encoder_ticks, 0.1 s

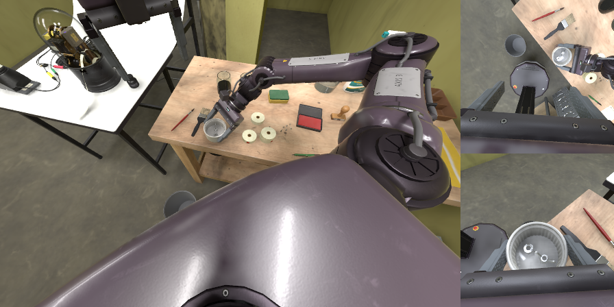R joints 88 69 -109 105 -38 31 34, 458 -170 73, 3 75 -67, 99 9 13, 88. L joints 163 -8 -134 84 -28 76 -162, 439 -64 393, 0 0 -100, 0 -100 0, 110. Torso joints 735. Camera 109 -36 576, 39 -24 -89, -52 -85 0
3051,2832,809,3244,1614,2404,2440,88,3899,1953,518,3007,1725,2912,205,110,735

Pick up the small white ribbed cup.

3083,2813,799,3228,1569,2410,2348,79,3899,1953,518,3007,1725,2912,206,110,735
